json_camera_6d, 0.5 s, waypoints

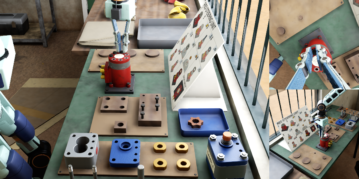R -49 -164 1307, 2 84 54, 95 16 -28, 12. Base. Camera 1527, -2 -85 -53
{"arm": {"position": [-0.049, -0.164, 1.307], "rotation": [0.321, -0.512, 0.797, 0.947, 0.157, -0.281], "gripper": 0.012}, "base": [0.000, 0.000, 0.000]}

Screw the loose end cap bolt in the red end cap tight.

{"arm": {"position": [-0.045, -0.163, 1.306], "rotation": [0.760, -0.362, 0.540, 0.650, 0.398, -0.648], "gripper": 0.007}, "base": [0.000, 0.000, 0.000]}
